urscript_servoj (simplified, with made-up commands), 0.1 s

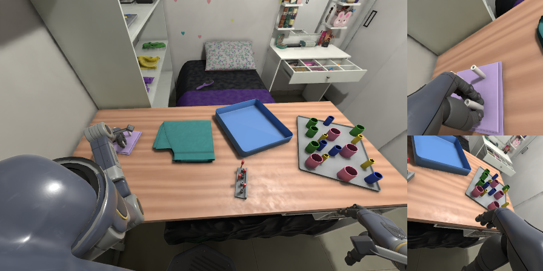R joints 97 18 -71 142 31 -107 -1, 328 -274 185, 0 0 -100, 100 0 0, 96, tips 15 -12 123, 21 106 124, 4 106 125, -13 107 122, -28 104 102. L joints 60 25 -6 79 9 -67 -10, 391 609 30, 0 0 -100, -71 -71 0, 2, tips 14 -36 124, 24 -54 126, 6 -50 124, -10 -42 56, -22 -42 51. Torso joints 656. Base. Head 24 49. Camera 104 33 665, 60 27 -75, 41 -91 0
right: servoj([1.6900, 0.3151, -1.2346, 2.4743, 0.5441, -1.8697, -0.0206])
right: rq_move(0)
right: set_thumb([0.015, -0.012, 0.123])
right: set_index([0.021, 0.106, 0.124])
right: set_middle([0.004, 0.106, 0.125])
right: set_ring([-0.013, 0.107, 0.122])
right: set_little([-0.028, 0.104, 0.102])
left: servoj([1.0558, 0.4350, -0.1002, 1.3817, 0.1530, -1.1737, -0.1756])
left: rq_move(251)
left: set_thumb([0.014, -0.036, 0.124])
left: set_index([0.024, -0.054, 0.126])
left: set_middle([0.006, -0.050, 0.124])
left: set_ring([-0.010, -0.042, 0.056])
left: set_little([-0.022, -0.042, 0.051])
set_torso([0.656])
set_base([0.000, 0.000, 0.0000])
set_head([0.4220, 0.8486])

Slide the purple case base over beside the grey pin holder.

right: servoj([1.6911, 0.3148, -1.2341, 2.4742, 0.5453, -1.8696, -0.0215])
left: servoj([1.0609, 0.3559, -0.0947, 1.4860, 0.1315, -1.2018, -0.1592])
left: rq_move(255)
left: set_thumb([0.016, -0.044, 0.121])
left: set_index([0.022, -0.045, 0.123])
left: set_middle([0.006, -0.046, 0.123])
set_base([0.000, 0.000, 0.0002])
